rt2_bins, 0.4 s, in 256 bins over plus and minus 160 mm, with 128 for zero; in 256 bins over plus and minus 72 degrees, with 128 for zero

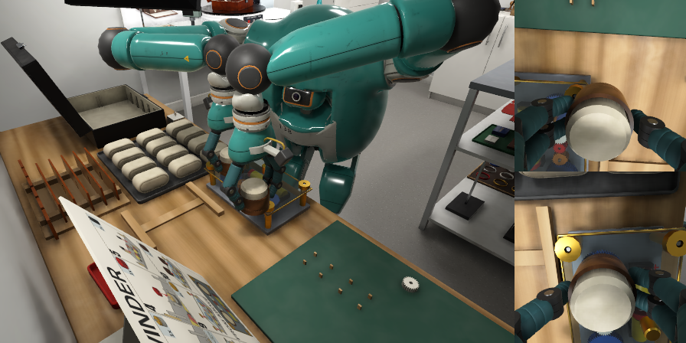R 415 -67 884, 0 0 -100, -93 38 0, 49, tips 0 -33 145, 12 33 146, -12 33 146. L 525 49 904, -1 0 -100, 92 -38 -1, 49, tips 0 34 145, 12 -32 146, -12 -32 146. Base. Camera 953 273 1291, -73 -37 -57, -45 89 -1

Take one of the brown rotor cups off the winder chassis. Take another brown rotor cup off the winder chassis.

0 128 128 128 128 128 128 186 128 128 128 128 128 128 128 128 128 182 131 91 128 127 127 186 128 128 128 128 128 128 128 128 128 128 128 128
